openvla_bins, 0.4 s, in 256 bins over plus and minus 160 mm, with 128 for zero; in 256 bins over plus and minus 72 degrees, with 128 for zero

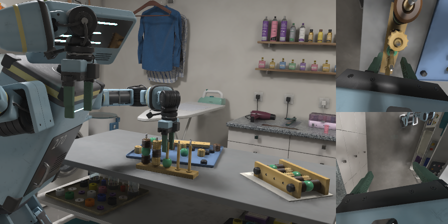R -217 -7 921, -5 99 15, 14 -15 98, 110. L -1 151 1584, -4 99 15, 43 -12 89, 50. Base. Camera 1338, 4 -99 -15

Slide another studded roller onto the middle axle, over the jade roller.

128 128 128 128 128 128 255 115 80 149 128 128 128 115 128 128 128
